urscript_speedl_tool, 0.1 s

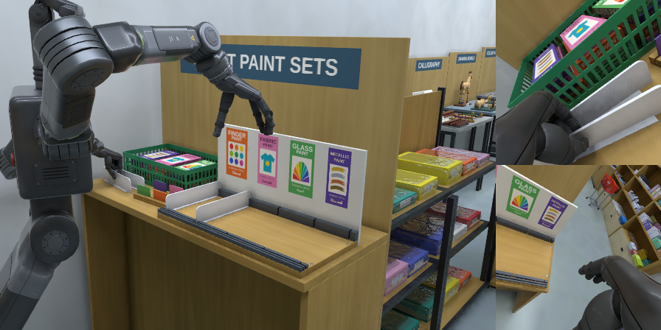R -12 208 1072, 0 100 0, 91 0 41, 96, tips 15 -12 123, 21 106 124, 4 106 125, -13 107 122, -28 104 102. L -541 568 1889, 8 99 7, -70 11 -70, 0, tips 15 -40 124, 17 -53 125, 6 -44 71, -10 -40 63, -21 -40 57. Base. Camera 613, 0 26 97, 100 -2 0

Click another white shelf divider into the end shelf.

speedl(in_tool([0.000, 0.000, 0.000, 0.00, 0.00, 0.00]), a=5) # right
rq_move(0) # right
set_thumb([0.000, 0.000, 0.000]) # right
set_index([0.000, 0.000, 0.000]) # right
set_middle([0.000, 0.000, 0.000]) # right
set_ring([0.000, 0.000, 0.000]) # right
set_little([0.000, 0.000, 0.000]) # right
speedl(in_tool([0.000, 0.000, 0.000, 0.00, 0.00, 0.00]), a=5) # left
rq_move(255) # left
set_thumb([0.000, 0.000, 0.000]) # left
set_index([0.000, -0.004, 0.010]) # left
set_middle([0.000, 0.000, 0.000]) # left
set_ring([0.000, 0.000, -0.014]) # left
set_little([0.000, 0.001, -0.012]) # left
set_base([0.000, 0.000, 0.00])
